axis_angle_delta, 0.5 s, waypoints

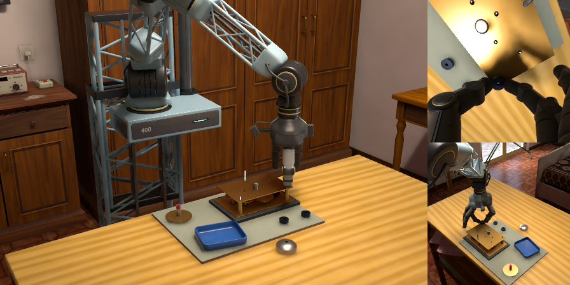R 694 158 89, 0 1 -100, -84 54 1, 17, tips 0 -22 175, 30 94 176, 0 18 177, -30 94 176. Camera 1800 -636 699, -83 43 -35, 46 89 -1

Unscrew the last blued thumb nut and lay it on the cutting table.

position: 0.0 0.0 0.1; rotation: 0.00 -0.02 1.00 49.6; gripper: 0.2; thumb: 0.0 0.4 -0.1; index: 0.0 1.3 -0.6; middle: 0.0 -0.5 -0.1; ring: 0.0 1.2 -0.7
